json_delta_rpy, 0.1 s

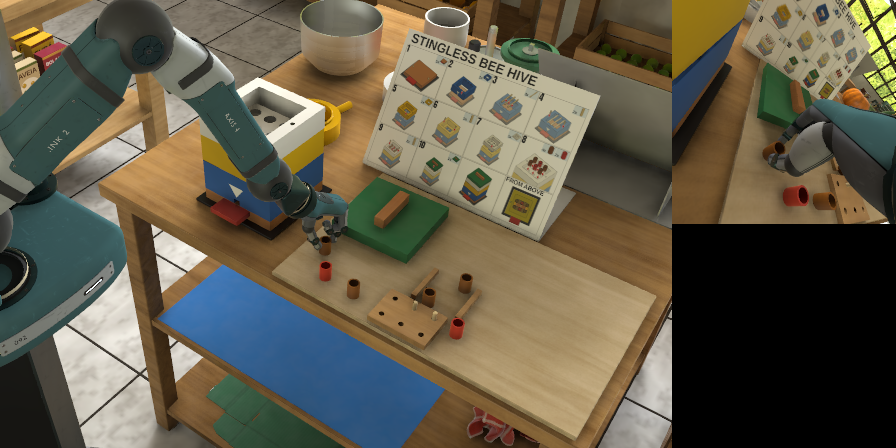R 287 529 43, 2 4 -100, 41 91 5, 9, tips 15 29 124, 15 61 125, 6 44 69. Base. Camera 904 -393 1053, -41 63 -66, 82 57 4

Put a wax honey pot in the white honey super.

{"arm": {"position": {"x": 0.0, "y": 0.1, "z": 3.4}, "grip": 0.00}}
